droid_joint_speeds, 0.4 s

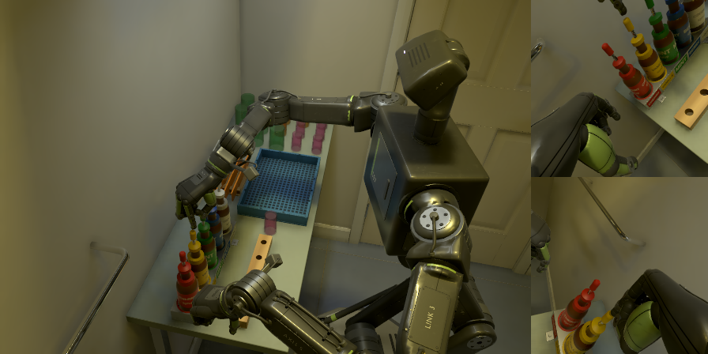R joints 81 22 -74 97 -127 64 -133, 548 53 252, 13 18 -97, 84 50 20, 0, tips 21 44 81, 17 47 124, 6 44 75, -10 40 66, -23 39 59. L joints 62 66 -62 111 75 -59 9, 482 256 163, -1 0 -100, -83 56 1, 41, tips 15 -8 125, 15 -85 125, 6 -43 75, -10 -41 66, -21 -39 59. Torso joints 437. Base. Camera 410 800 1021, -3 -77 -64, -100 2 2

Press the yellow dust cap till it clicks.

[-0.01, -0.02, -0.01, -0.02, -0.03, 0.00, 0.02, 1.00, 0.000, 0.000, 0.000, 0.000, 0.000, 0.000, 0.000, 0.000, 0.000, 0.000, 0.000, 0.000, 0.000, 0.000, 0.000, 0.00, 0.00, 0.00, -0.01, 0.01, 0.00, -0.01, 0.57, 0.000, 0.000, 0.000, 0.000, 0.000, 0.000, 0.000, 0.000, 0.000, 0.000, 0.000, 0.000, 0.000, 0.000, 0.000, 0.000, 0.000, 0.000, 0.000]
